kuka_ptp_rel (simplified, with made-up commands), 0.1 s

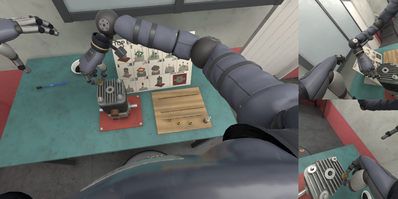R joints 66 11 -70 81 91 -74 -48, 479 88 261, 0 0 -100, -33 94 0, 9, tips 15 30 124, 15 64 125, 7 44 74, -10 40 66, -21 39 59. L joints 43 66 -30 114 105 -54 -27, 500 202 423, 21 -37 -91, -45 79 -42, 96, tips 15 23 117, 21 -116 117, 4 -117 119, -12 -118 115, -28 -114 94. Torso joints 769. Base. Head -16 63. Camera 111 -17 732, 43 -12 -89, -27 -96 0

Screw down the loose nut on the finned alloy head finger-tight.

R: GRIP(7.4)
R: SET_thumb({thumb_x -0.4, thumb_y 2.2, thumb_z 0.1})
R: SET_index({index_x 0.4, index_y -1.5, index_z 0.3})
